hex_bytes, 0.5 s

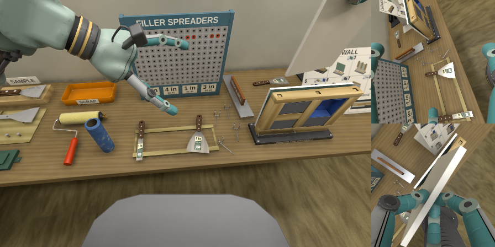R 386 142 473, 27 94 21, 26 14 -96, 4, tips 0 -15 146, 5 5 145, -6 5 144. L -47 250 317, 71 67 22, 20 10 -97, 142, tips 0 82 147, 71 -41 147, -71 -41 147. Base. Head 0 51. Camera 691, -1 79 62, 100 1 0

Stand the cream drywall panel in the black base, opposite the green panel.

7DC7EA7F18028097FFFFF8008008008008008008008008007E37EA7ED8028098010008008008008008008008008008005FEDEE62D800800
